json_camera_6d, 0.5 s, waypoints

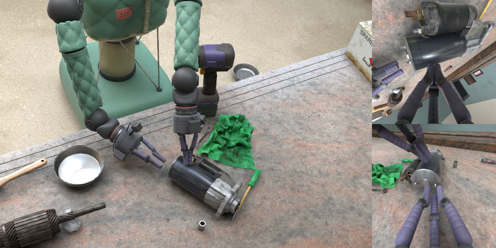R -82 122 1428, 83 56 -9, -25 22 -94, 15. L 4 112 1385, 2 98 21, 100 -1 -7, 2. Camera 1648, 11 -66 -74
{"right": {"position": [-0.082, 0.122, 1.428], "rotation": [0.502, -0.800, -0.328, -0.255, 0.225, -0.940], "gripper": 0.015}, "left": {"position": [0.004, 0.112, 1.385], "rotation": [0.067, -0.209, 0.976, 0.998, -0.008, -0.070], "gripper": 0.002}}

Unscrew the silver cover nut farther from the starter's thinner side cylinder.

{"right": {"position": [-0.063, 0.140, 1.424], "rotation": [0.405, -0.860, -0.311, -0.292, 0.201, -0.935], "gripper": 0.015}, "left": {"position": [0.002, 0.116, 1.392], "rotation": [0.060, -0.211, 0.976, 0.998, -0.015, -0.064], "gripper": 0.000}}
